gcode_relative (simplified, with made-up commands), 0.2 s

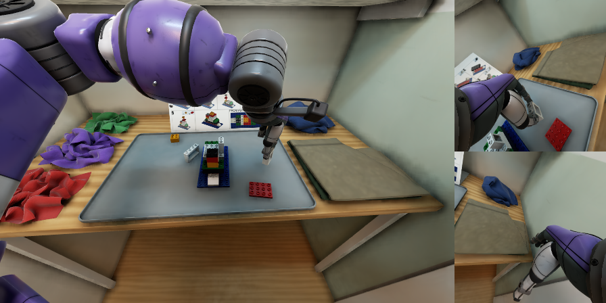R 513 -335 166, 0 0 -100, 99 -14 0, 96, tips 15 -12 123, 21 106 124, 4 106 125, -13 107 122. L 522 36 129, 0 -1 -100, -99 17 0, 13, tips 15 -27 124, 16 -68 125, 7 -44 68, -10 -40 60. Base. Head 21 39. Camera 204 30 369, 72 27 -63, 35 -94 0

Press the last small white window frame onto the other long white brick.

T2 G91 G1 X1.5 Y48.9 Z22.2 A0.1 B-0.1 C8.1 S0.2
T2 M100 (middle) 0.0 0.0 -1.5
T2 M100 (ring) 0.0 -0.5 -1.5
